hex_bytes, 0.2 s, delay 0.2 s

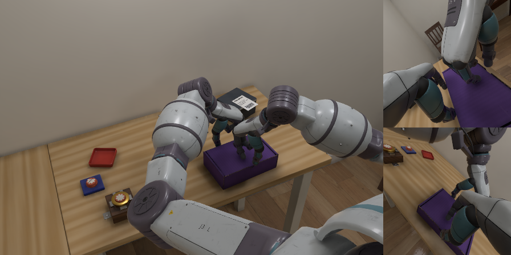R 162 830 844, 11 99 -13, -66 17 73, 16, tips 21 33 153, 23 84 155, 9 54 93. L 104 849 956, 0 100 0, -89 -1 -45, 38, tips 21 -18 153, 21 -98 155, 9 -55 93. Base. Camera 1716, -2 64 77, 100 3 0

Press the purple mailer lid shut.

800800800800800800DBC800800800800800800800800800800800800800800800AD1800800800800800800800800800800800800
